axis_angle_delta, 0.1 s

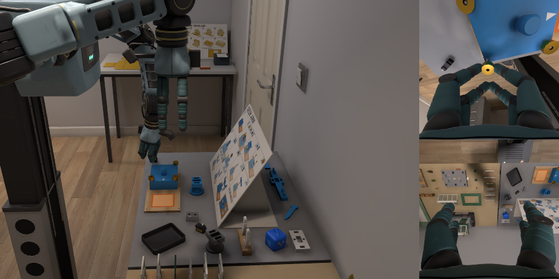R 342 -336 1292, 0 0 -100, 0 100 0, 112, tips 19 -66 131, 19 66 131, -19 66 131, -19 -66 131. L 229 238 886, -16 8 -98, -29 -96 -3, 15, tips 19 13 130, 19 -18 130, -19 -5 130, -19 6 130. Base. Camera 361 -1054 1572, 7 90 -43, 100 -7 2

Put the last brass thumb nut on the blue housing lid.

right position: 0.1 -0.1 0.0; rotation: 0.98 0.22 -0.03 0.1; thumb: 0.0 0.0 0.0; index: 0.0 0.0 0.0; middle: 0.0 0.0 0.0; ring: 0.0 0.0 0.0
left position: -0.1 0.1 -0.2; rotation: -0.05 0.04 1.00 1.2; gripper: 0.0; thumb: 0.0 -1.3 -0.5; index: 0.0 2.1 -0.9; middle: 0.0 1.7 -1.0; ring: 0.0 -1.8 -1.0
base: 0.0 0.0 0.0
